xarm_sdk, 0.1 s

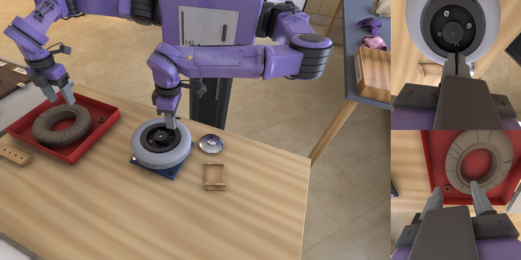R 430 -420 171, 0 0 -100, 0 -100 0, 56. L 432 -47 148, 0 0 -100, -100 -5 0, 8. Base. Camera 888 120 637, -67 -13 -73, -21 98 2
right.set_servo_cartesian([430.3, -420.0, 171.2, -180.0, -0.2, 0.1])
right.set_gripper_position(511)
left.set_servo_cartesian([431.7, -47.0, 148.2, -179.9, 0.1, -87.1])
left.set_gripper_position(73)
base.move(0.0, 0.0, 0.0)

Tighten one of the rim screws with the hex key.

right.set_servo_cartesian([430.2, -419.9, 171.3, -180.0, -0.2, 0.1])
left.set_servo_cartesian([430.0, -47.0, 148.6, -179.9, 0.1, -87.1])
left.set_gripper_position(0)
